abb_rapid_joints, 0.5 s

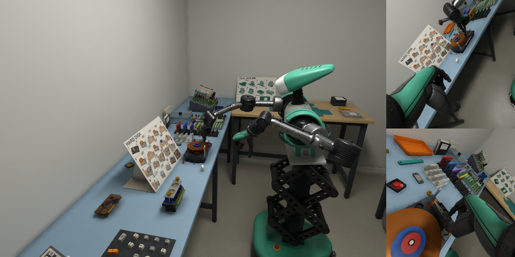R joints 102 -5 -98 53 65 -106 121, 601 -7 91, 3 -3 -100, 38 -92 3, 7, tips 15 30 124, 15 62 126, 7 44 66, -10 41 59, -22 40 54. L joints 96 117 -65 125 117 -74 -19, 331 402 222, -1 0 -100, -87 50 0, 39, tips 15 -10 124, 15 -83 126, 6 -44 74, -10 -40 66, -21 -39 59. Torso joints 233. Base. Camera 293 1464 762, 23 -90 -37, -97 -24 -2
T_ROB_R: MoveAbsJ [101.7,-4.6,-98.4,52.7,65.1,-106.4,121.1], vmax, fine, tool0;
T_ROB_R: g_MoveTo 7.5;
T_ROB_R: Set_thumb [15.1,30.4,124.0];
T_ROB_R: Set_index [15.3,61.9,125.6];
T_ROB_R: Set_middle [6.6,43.9,65.6];
T_ROB_R: Set_ring [-9.8,41.5,59.1];
T_ROB_R: Set_little [-21.7,40.4,53.7];
T_ROB_L: MoveAbsJ [95.8,117.4,-64.7,124.8,117.0,-73.8,-19.5], vmax, fine, tool0;
T_ROB_L: g_MoveTo 38.6;
T_ROB_L: Set_thumb [14.8,-9.8,124.4];
T_ROB_L: Set_index [15.0,-83.0,125.7];
T_ROB_L: Set_middle [6.3,-43.8,73.9];
T_ROB_L: Set_ring [-9.6,-40.0,65.7];
T_ROB_L: Set_little [-21.4,-39.3,59.3];
Set_torso [232.7];
Set_base [0.0,0.0,0.0];

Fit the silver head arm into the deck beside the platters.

T_ROB_R: MoveAbsJ [101.1,-4.5,-98.5,52.9,64.8,-106.0,121.4], vmax, fine, tool0;
T_ROB_R: g_MoveTo 0.0;
T_ROB_R: Set_thumb [15.1,35.9,122.9];
T_ROB_R: Set_index [16.3,55.3,123.5];
T_ROB_R: Set_middle [6.6,43.9,66.6];
T_ROB_R: Set_ring [-9.9,42.0,58.5];
T_ROB_R: Set_little [-21.2,40.5,53.4];
T_ROB_L: MoveAbsJ [95.8,117.3,-64.6,124.8,117.0,-73.8,-19.5], vmax, fine, tool0;
T_ROB_L: g_MoveTo 38.5;
T_ROB_L: Set_thumb [14.7,-9.8,124.4];
T_ROB_L: Set_index [14.9,-83.7,125.7];
T_ROB_L: Set_middle [6.3,-43.6,73.3];
T_ROB_L: Set_ring [-9.9,-39.7,65.1];
T_ROB_L: Set_little [-21.5,-39.7,58.6];
